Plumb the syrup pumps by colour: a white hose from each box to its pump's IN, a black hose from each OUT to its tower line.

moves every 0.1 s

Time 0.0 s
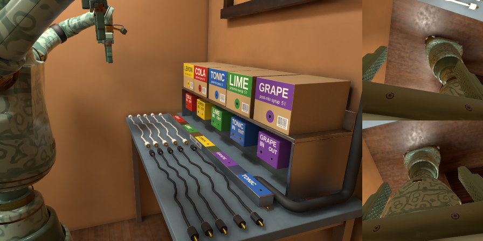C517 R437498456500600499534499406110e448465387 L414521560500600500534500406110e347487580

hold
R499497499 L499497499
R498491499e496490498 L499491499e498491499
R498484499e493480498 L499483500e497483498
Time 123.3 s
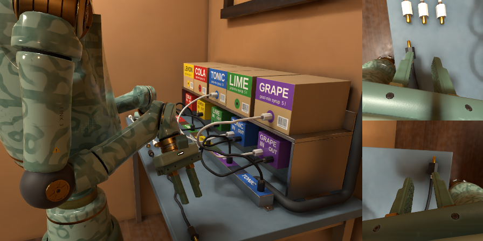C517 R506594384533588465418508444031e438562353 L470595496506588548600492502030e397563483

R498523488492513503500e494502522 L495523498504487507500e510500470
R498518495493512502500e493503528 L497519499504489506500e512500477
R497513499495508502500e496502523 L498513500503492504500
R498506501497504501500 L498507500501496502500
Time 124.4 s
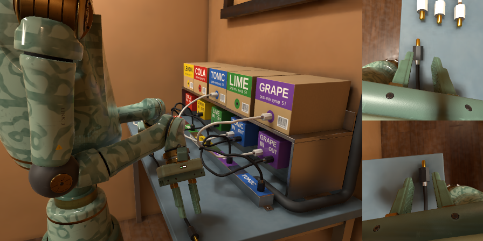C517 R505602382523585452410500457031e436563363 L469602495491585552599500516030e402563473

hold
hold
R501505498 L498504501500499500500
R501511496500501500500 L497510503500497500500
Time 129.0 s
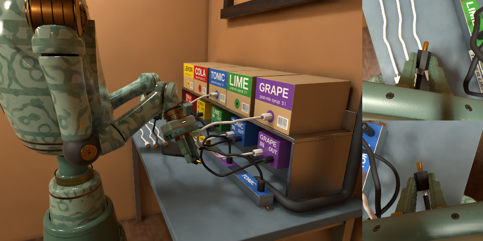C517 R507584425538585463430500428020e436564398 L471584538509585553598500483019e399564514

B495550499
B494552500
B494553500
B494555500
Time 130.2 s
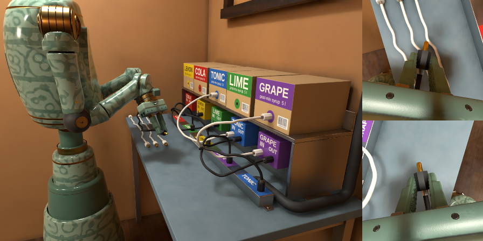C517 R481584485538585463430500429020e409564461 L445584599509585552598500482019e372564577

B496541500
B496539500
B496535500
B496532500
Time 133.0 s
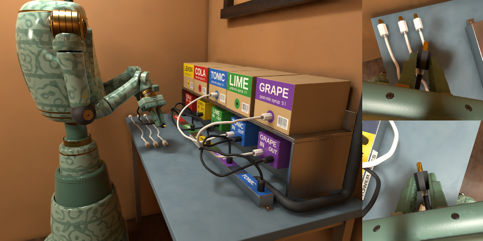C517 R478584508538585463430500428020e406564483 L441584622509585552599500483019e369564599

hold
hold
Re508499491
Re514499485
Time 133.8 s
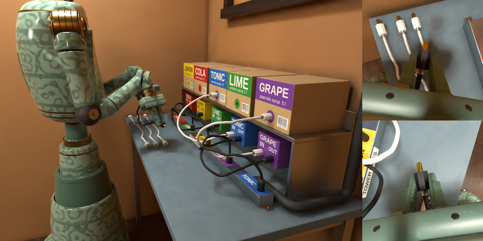C517 R478584511536587467429502429020e412563479 L442583621511585552598500480019e369563599

R496501530513504506500 L510494493500510500500
R496500536515505506500 L513493492500511500500
R495499539517505506500 L514492491500512500500
R495499539517505507500e502497524 L513493490499512500500
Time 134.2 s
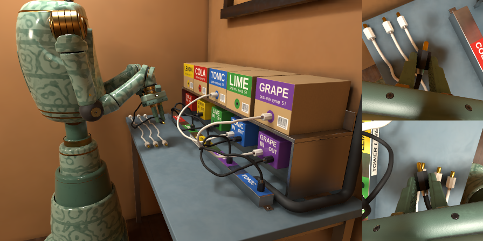C517 R476584525527595483424510435020e411563492 L447581618518584550594500465019e372563602

R496499539517506507500e509496514 L513493490499512500500
R496499539517506507500e512496508 L513492490500512500500
R496499540518506507500e512497506 L513492490500512500500
R496499539517505507500e509498506 L513493490500512500500
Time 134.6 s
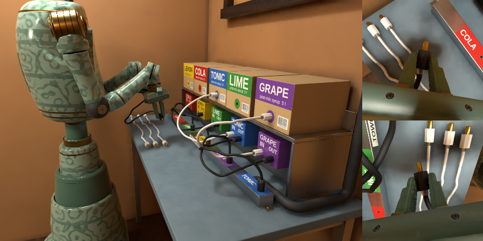C517 R474584544514599509417517447020e415561497 L454577613528585545585500447019e375563605

R496498539517505507500e509497505 L513493490500512500500
R496497539518506507500e509497503 L513492490500512500500
R495497540518506507500e506498504 L513492490499513500500
R496497539517506507500e506498502 L514492490499513500500
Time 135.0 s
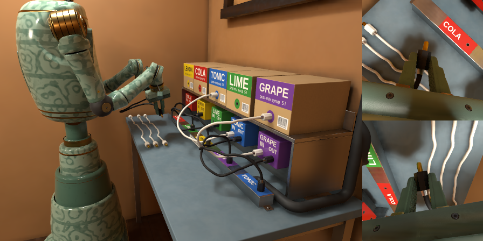C517 R472583561505594532411519459020e419560500 L460574608536585539573500432019e379561609

R498497538517506507500e505498503 L514493491500512500500
R503497534517507506500e503498504 L517494494500511500500
R510497528516508506500e506498502 L520495497500511500500
R519497522515510506500e510498499 L525497502500511500500
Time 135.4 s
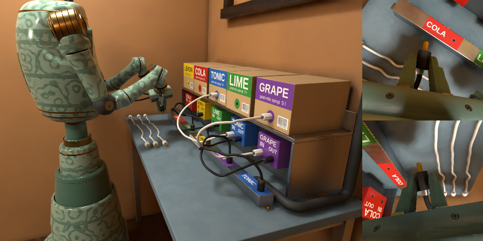C517 R475581575501585553405518473020e421559502 L468572606542585532560501420019e385559614

R526498516515512506500 L529499506499510500500
R531498512514513505500 L531499509499510500500e521486524
R531498511514513505500 L531499509500510499500e520484523
R531499514514513505500 L531502509500510499500e518484521
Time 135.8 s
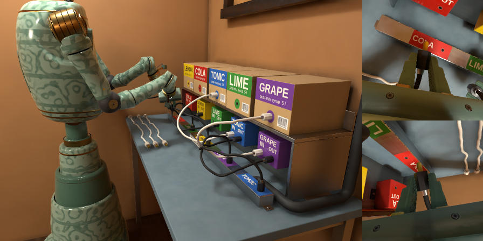C517 R488581581504572570401512494020e426557503 L481572610546585526548501412019e394553623

R528503516513512505500 L531507509499509500500
R524509524512513504500e510494507 L530518509499509500500
R519517533512513504500e509493509 L529529509500509499500
R514521537511511503500e512491511 L526536508500508499500
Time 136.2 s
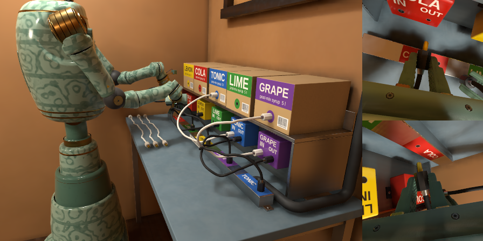C517 R497586594512558580401503513020e430554507 L495582613549585519536500407019e400548629

R511522537509509502500e513489515 L523537507500507499500
R508518528505507501500e511488516 L517529505
R505512517502504500500 L511519503500502500500
R502506508 L505509501
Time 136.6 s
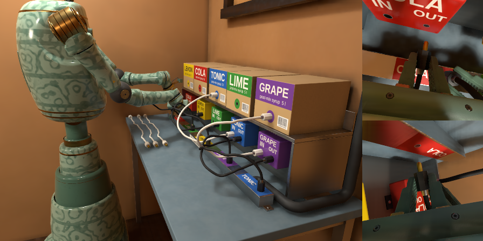C517 R500592605518553583402500521020e435549513 L501593615550585516531500405019e404545628

hold
L499500500
hold
hold
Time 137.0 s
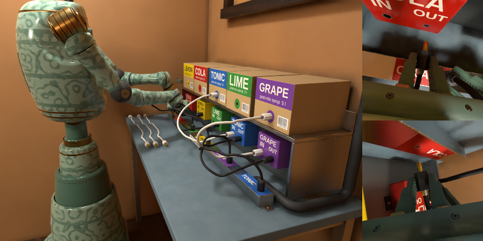C517 R500592605518553583402500521020e435548514 L501593616550585516531500405019e404545628

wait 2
L499500498
hold
L500499499
hold
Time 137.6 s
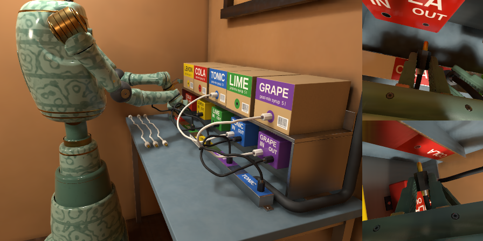C517 R500592605518553583402500521020e435548514 L501593615550585516531500405019e404545628

hold
hold
hold
R499503498 L502498502
R498506497501500500500 L505496504
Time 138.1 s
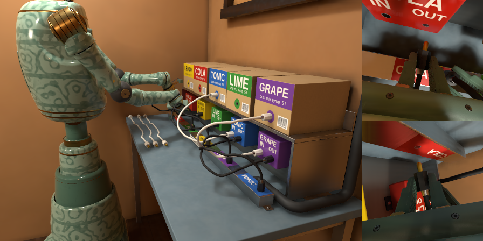C517 R500593605518553583402500521020e435548514 L502593615550585516531500405019e405545628

R497510496 L508494506
R496512495501500501500 L510494506
R497512496 L510495506
R499510498 L510497504500500499500
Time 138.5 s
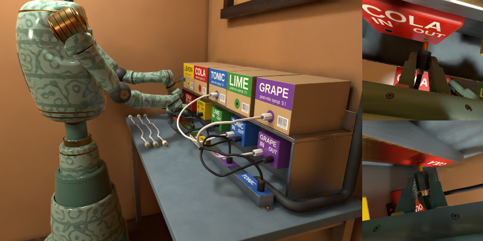C517 R499598603518552584402499521020e435549513 L506591618550585516530500405019e408543628

R499510500499500500500 L510499504
R500512500 L511499503
R500515501 L513500504501500499500
R500516501498500501500 L514501504501500498500
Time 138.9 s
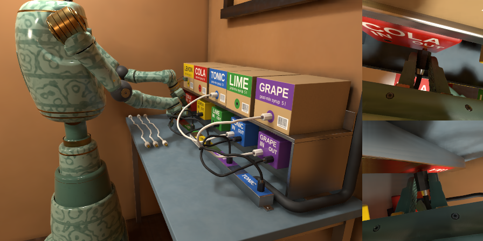C517 R499601603518552584402499521020e437547515 L509591619550585516531500405019e411541627

R500518502 L516501505
R499516502 L515502504
R499517502
R499516502 L514501504
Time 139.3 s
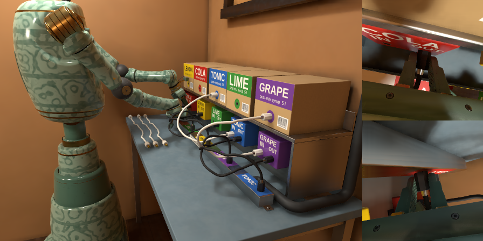C517 R499602603519551584402500522020e438545516 L510591620550585517531501405019e413539626

R499509501497499501500 L507500502
R499502499498499501500 L501499500499500499500
R499501499 L500498499
hold
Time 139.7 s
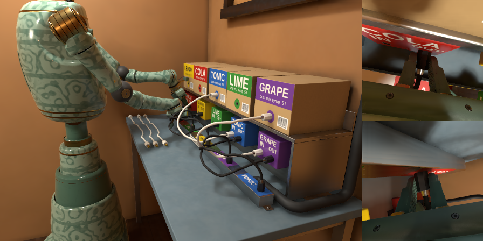C517 R499602603518552584402499521020e436548514 L510591620550585516531500405019e412541627

hold
R500501499500500500511 L501498500500500500511
hold
hold
